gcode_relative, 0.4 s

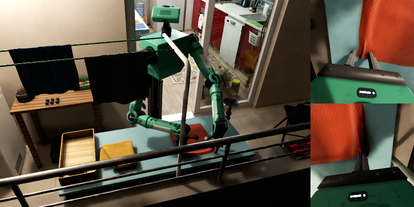R 561 -300 829, 0 -1 -100, 90 -43 0, 1. L 671 -82 813, -4 2 -100, -90 43 5, 38. Base. Camera 1280 -1140 2013, -62 53 -58, 64 77 1

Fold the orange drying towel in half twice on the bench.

T1 G91 G1 X0.0 Y0.0 Z0.0 A0.0 B0.0 C0.0 S0.4
T2 G91 G1 X-2.6 Y0.6 Z0.4 A0.1 B0.3 C0.1 S28.4
